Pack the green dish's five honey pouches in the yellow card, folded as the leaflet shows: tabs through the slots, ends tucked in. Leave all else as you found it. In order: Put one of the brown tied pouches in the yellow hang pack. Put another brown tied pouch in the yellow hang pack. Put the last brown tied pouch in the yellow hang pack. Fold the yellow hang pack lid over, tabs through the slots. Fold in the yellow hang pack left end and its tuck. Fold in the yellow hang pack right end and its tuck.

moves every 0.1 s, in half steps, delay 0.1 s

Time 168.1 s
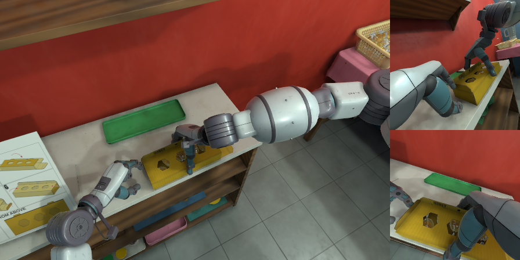C554 R485683355473594478459510591099t518486651i528604655m505607655e625616361 L451679333534583545489551414026t521474653i522409655m509446593e449690185

L501512496499488502500
Rt501520503 L499514494499486502500i499495500
L500512497499482502500i500498500
Rt498520503 L505510496499474502500i500501500
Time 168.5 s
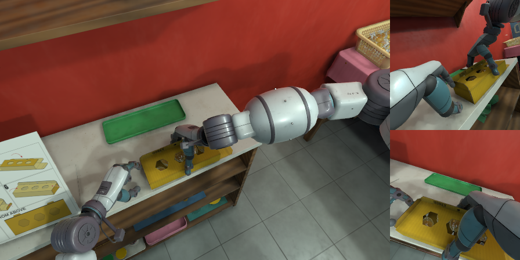C554 R484683354473594478459509591099t521487651i529605655m506607655e624616361 L450682331529583548499550413030t521474653i521401655m509446593e450692179

L511506498500466500500i500503500
L514504498500466500500i500504500
L514500501500470500500i501505499
L512500501500472503500i501505499
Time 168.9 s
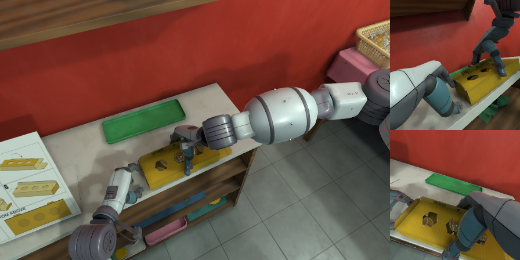C554 R484683354473594478458509590099t521487651i529605655m506607655e624616361 L451683331519583552516550415029t521474653i521404655m509446593e454695176

Rt497519503 L512500501500474503500i500505499
L510498503499476502500i500503500
L509494502500480500500i500503500
L509494502500482500500
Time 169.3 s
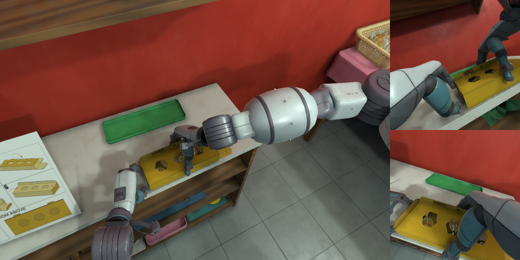C554 R484683354473594478458509590099t520487651i529604655m506607655e624616361 L453683332509583555531550419026t521474653i522409654m509446593e461703178

L508492503499484502500
Rt496519503 L501490506
L494486505
L490484503500504500500
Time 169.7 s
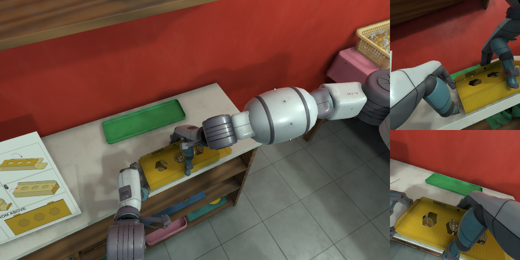C554 R484683354473594478458509590099t520487651i529604655m506607655e624616361 L454681332503583555539550423026t521474653i522411654m509446593e466707182

L493482500500508500500
L497484500500510500500
L502486501500510500500i500499500
L505490504500508500500
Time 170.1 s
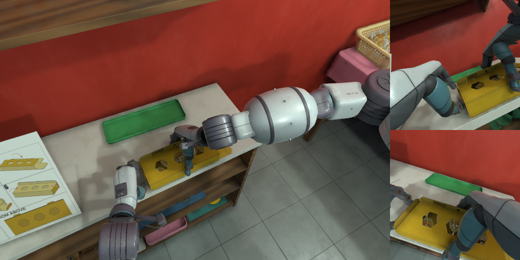C554 R484683354473594478459509591099t519486651i529604655m506607655e624616361 L452678333505583555536550421026t521474653i522411654m509446593e462704182

L509492504
L512496507500502500500
L512496507
L511498506
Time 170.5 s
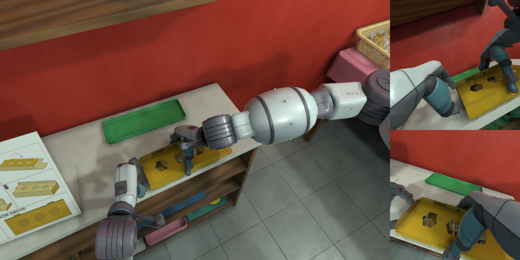C554 R484683354473594478459509591099t518486651i529604655m506607655e624616361 L454676333507583555533550420026t521474653i522410654m509446593e460702183

L508500503501502498500
L506500502
hold
hold
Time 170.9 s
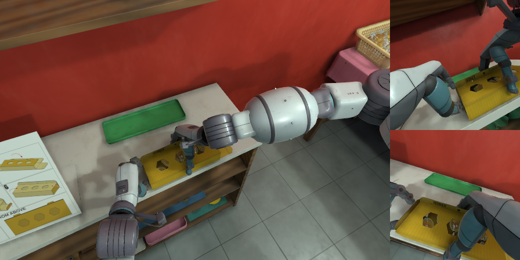C554 R485683355473594478459509591099t517486651i529604655m505607655e625616361 L455676334507583555533550420026t521474653i522410654m509446593e460703184

Li500499501
L503498502500500500500
L503498502500496500500
L502496501500488500500i500499500
L497498498500478500500
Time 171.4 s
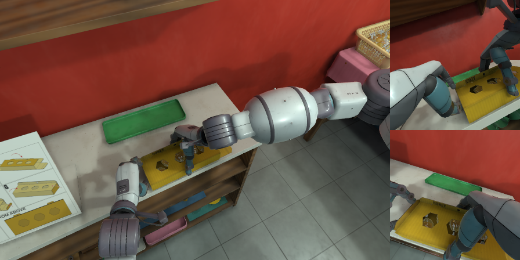C554 R485683354473594478459510591099t517486651i529604655m506607655e624616361 L455675334505583555536550421027t520475653i522409655m509446593e462704185

L494500495500464500500t502499500i500501499
L492502494500454500500
L494506495499456502500t502499501
L496512495499464502500
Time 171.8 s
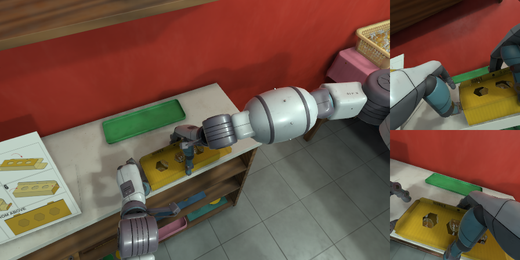C554 R484683354473594478458510590099t517486651i529604655m506607655e624616361 L453675333493583555554549432026t521475653i522410654m509446593e470711190

L496516495499476502500
L496516495
L495514496500510503500
L494512495502530501500t501500499
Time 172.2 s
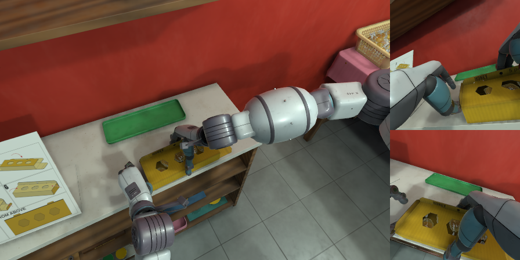C554 R484683354473594478458509590099t517486651i529604655m506607655e624616361 L452678332486583554560550438026t522474654i522410654m509446593e476715193

Rt500519503 L494510495500544500500
L494506498500552500500t500500499
L494502501501556498500
L494500501501556496500
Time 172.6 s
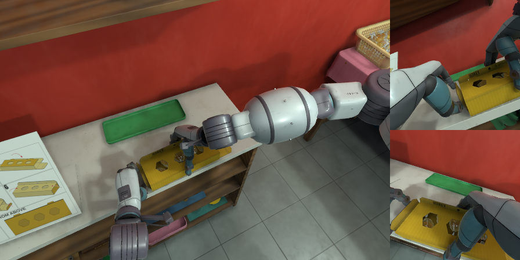C554 R484683354473594478458509590099t517487651i529604655m506607655e624616361 L452680332504584555536550421025t522474653i522410654m509446593e461703180

L492498501501554496500t499500500
L490498503501550498500
L491496506501542498500
L495494506501536498500
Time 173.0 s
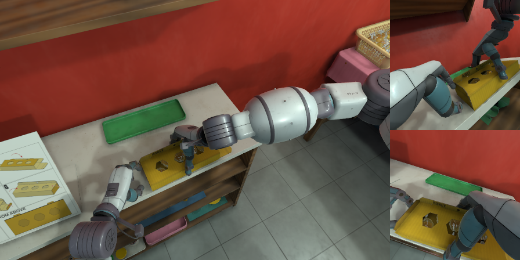C554 R484683354473594478458509590099t517487651i529604655m506607655e624616361 L451680332521584551510550414025t522474653i522410654m509446593e450690176

L502492507500528497500i500499501
L508490509501522498500
Rt503518503 L510492507501518498500i499496501
L508490506501516498500
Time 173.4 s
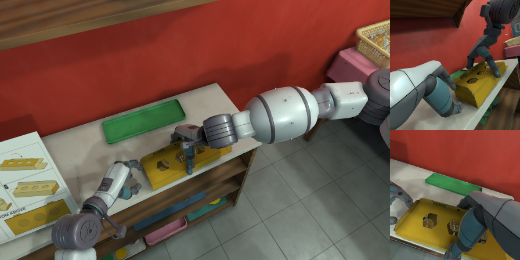C554 R485683355473594478458509590099t515487651i529604655m506608655e625616361 L451678333530583546494550414023t521474653i522414654m509446593e446686181

L508492506501514498500i499493501
L511494506501514498500i499492501
Rt506518504 L514498505i499491501
L517502508i499489501
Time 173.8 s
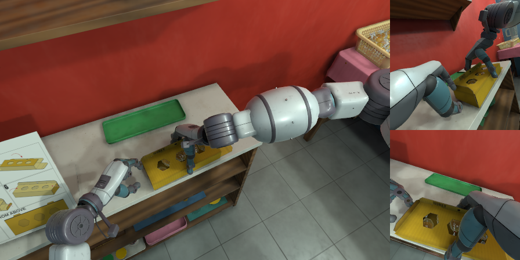C554 R485682355473594478458509590099t515487651i529604655m506608655e625616361 L451677333534583544488550414023t521474653i522415654m509446593e445685183

L520506507
Rt506521504 L520508507i498487501
L518508506i498486501
L516510505i498485501
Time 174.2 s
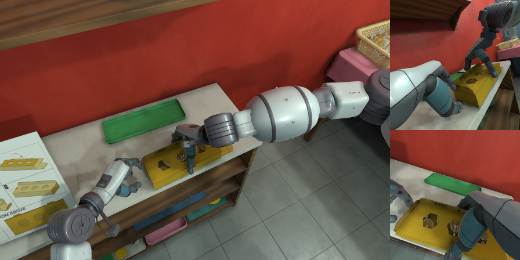C554 R486683355474594478458510590099t514486650i528604654m505607655e625616361 L452678334534583544489550414023t521474653i522415654m509446593e446686184

L515510504i498484501
L515510504i498484501
L512510504i498484501
R489502492 L510510503
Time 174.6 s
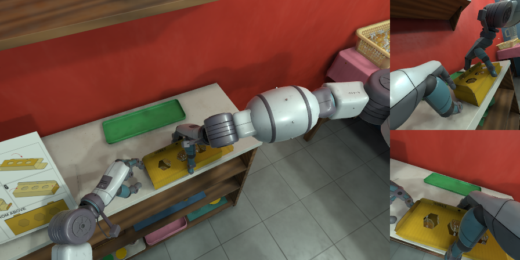C554 R486683355474594478459510591099t514486650i528604654m505607655e625616361 L451679334534583545489551415025t521474653i522412654m509446593e446686183

L509510504i498485501
L509508504
hold
hold
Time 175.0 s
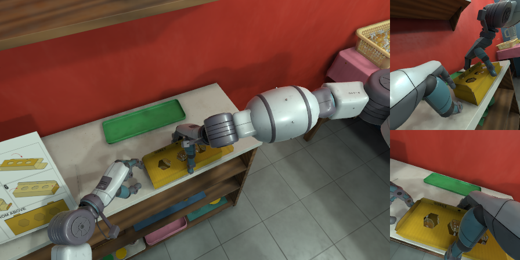C554 R486683355474594478459510591099t514487650i528604654m505607655e625616361 L451679333534583545488551415026t521474653i522409655m509446593e446687183

hold
L503504500497498500500
L496502495497492500500
L496502492500484500500
L497500490500482500500i499493500
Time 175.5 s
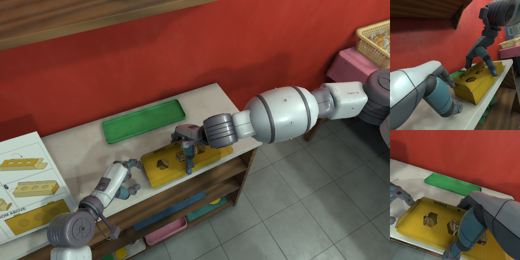C554 R485683355473594478459509591099t519487651i529605654m506607655e625616361 L450679332531583546494550414029t521474653i521403655m509446593e446686180

Rt499520503 L499500494500488500500i500496500e496492479
Li501500500
Li501503500
Rt497520503 Li501505500
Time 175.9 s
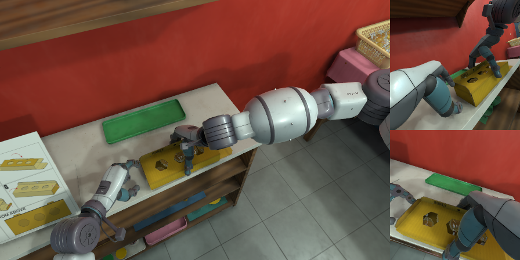C554 R484683354473594478459509591099t520487651i529604655m506607655e624616361 L449679332529583548499550414030t521474653i521400655m509446593e445685177

Li501506500
Li500506500
Rt496520503 Li500506499
Li500505499
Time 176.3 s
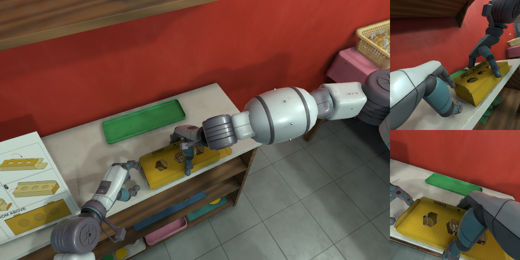C554 R484683354473594478459509591099t519487651i529604655m506607655e624616361 L449679332529583548499550414027t521474653i522408655m509446593e445685177

hold
Li500502500
Rt495520503
hold
hold
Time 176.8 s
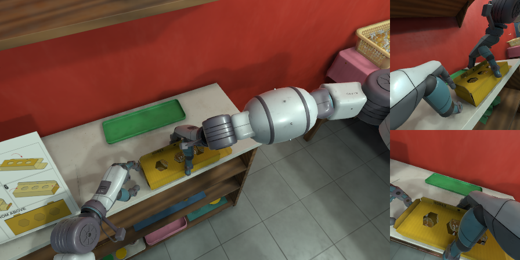C554 R484683354473594478459509591099t518487651i529604655m506607655e624616361 L449679332529583548499550414025t521474653i522411654m509446593e445685177

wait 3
Li500499500
hold
R500504500t495526503i501479498m501489498
R500506500t495528503i501478498m501488498
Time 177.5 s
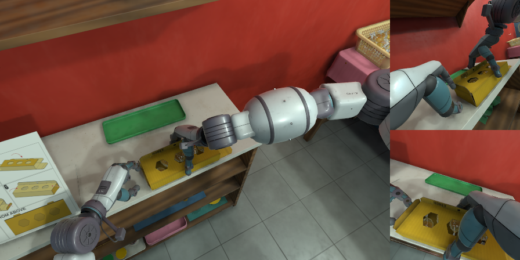C554 R484683354473594478459509591099t517487651i529604655m506607655e624616361 L449679332529583548499550414025t521474653i522411654m509446593e445685177

R500510500
R500514500 Li499499501
R499516502
R498516503
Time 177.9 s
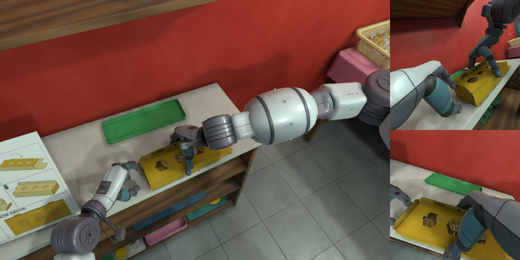C554 R484683354473594478459510591098t517487651i530604655m507607655e624617361 L450679332529583548499550414025t521474653i522410655m509446593e445685177

R498516506
R497516508
R497516508 Li500500499
hold
